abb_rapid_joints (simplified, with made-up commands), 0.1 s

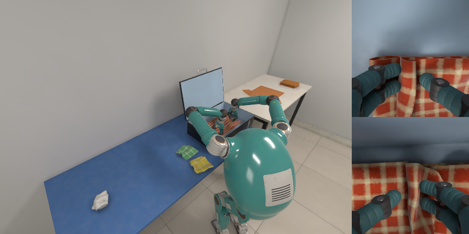R joints 124 60 -104 86 -93 69 27, 639 -240 33, 24 -19 -95, -88 -46 -13, 21, tips 0 -20 145, 12 18 146, -12 19 146. L joints 124 42 -92 106 -91 77 116, 469 13 29, 12 6 -99, 90 42 14, 21, tips 0 20 145, 12 -18 146, -12 -19 146. Torso joints 366. Base. Camera -578 661 1011, 80 -21 -56, -26 -97 -1
T_ROB_R: MoveAbsJ [123.8,60.3,-104.1,86.0,-92.8,68.9,27.1], v10, fine, tool0;
T_ROB_R: g_MoveTo 21.3;
T_ROB_R: Set_thumb [0.0,-19.7,145.4];
T_ROB_R: Set_index [11.5,18.4,146.3];
T_ROB_R: Set_middle [-11.5,18.8,146.3];
T_ROB_L: MoveAbsJ [123.8,41.8,-91.9,106.0,-91.0,77.2,116.2], v10, fine, tool0;
T_ROB_L: g_MoveTo 21.2;
T_ROB_L: Set_thumb [0.0,19.8,145.2];
T_ROB_L: Set_index [11.5,-18.5,146.3];
T_ROB_L: Set_middle [-11.5,-18.7,146.2];
Set_torso [365.8];
Set_base [0.0,0.0,0.0];

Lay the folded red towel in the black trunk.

T_ROB_R: MoveAbsJ [124.2,61.3,-104.2,87.7,-93.1,69.1,27.8], v80, fine, tool0;
T_ROB_R: g_MoveTo 21.6;
T_ROB_R: Set_thumb [0.0,-20.1,145.0];
T_ROB_R: Set_index [11.5,18.6,146.1];
T_ROB_R: Set_middle [-11.5,18.9,146.1];
T_ROB_L: MoveAbsJ [124.2,41.8,-92.0,106.2,-90.8,77.2,116.5], v30, fine, tool0;
T_ROB_L: g_MoveTo 21.8;
T_ROB_L: Set_thumb [0.0,19.7,144.8];
T_ROB_L: Set_index [11.5,-18.8,146.4];
T_ROB_L: Set_middle [-11.5,-19.0,146.3];
Set_torso [364.8];
Set_base [0.1,0.0,0.0];
